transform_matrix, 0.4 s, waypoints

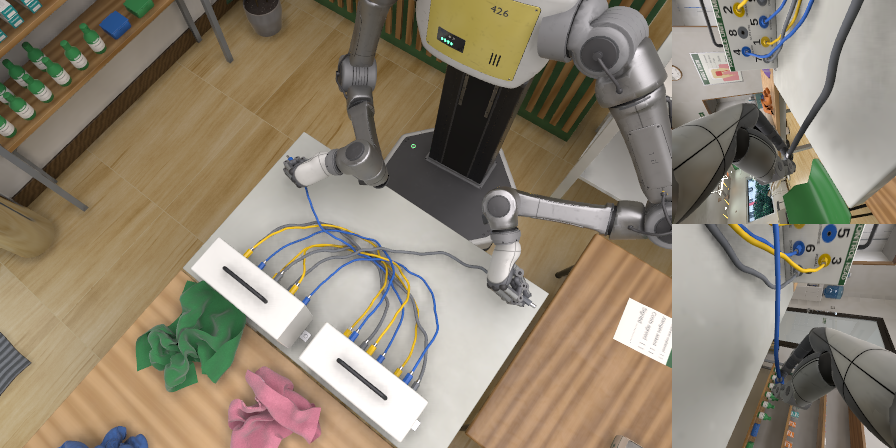R 454 -291 75, -26 -79 -56, 95 -31 0, 1, tips 16 38 134, 18 63 136, 7 47 75, -11 44 67. L 454 374 75, 8 83 -55, -100 9 0, 1, tips 16 -37 134, 17 -62 136, 7 -47 75, -11 -44 66. Base. Camera 852 228 1252, -25 -26 -93, -56 83 -8
right matrix: 0.167 0.952 -0.257 0.454 0.531 -0.306 -0.790 -0.291 -0.831 -0.004 -0.556 0.075; gripper: 0.001; thumb: 0.016 0.038 0.134; index: 0.018 0.063 0.136; middle: 0.007 0.047 0.075; ring: -0.011 0.044 0.067
left matrix: -0.052 -0.996 0.075 0.454 -0.551 0.091 0.830 0.374 -0.833 0.002 -0.553 0.075; gripper: 0.001; thumb: 0.016 -0.037 0.134; index: 0.017 -0.062 0.136; middle: 0.007 -0.047 0.075; ring: -0.011 -0.044 0.066
base: 0.000 0.000 0.000

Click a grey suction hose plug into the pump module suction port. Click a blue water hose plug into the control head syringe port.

right matrix: -0.008 1.000 -0.011 0.486 0.550 -0.005 -0.835 -0.275 -0.835 -0.013 -0.550 0.107; gripper: 0.000; thumb: 0.019 0.061 0.125; index: 0.022 0.039 0.126; middle: 0.007 0.047 0.071; ring: -0.010 0.044 0.063
left matrix: -0.192 -0.940 0.283 0.490 -0.511 0.342 0.788 0.351 -0.838 0.007 -0.546 0.107; gripper: 0.000; thumb: 0.020 -0.068 0.120; index: 0.023 -0.031 0.121; middle: 0.007 -0.047 0.070; ring: -0.011 -0.045 0.062
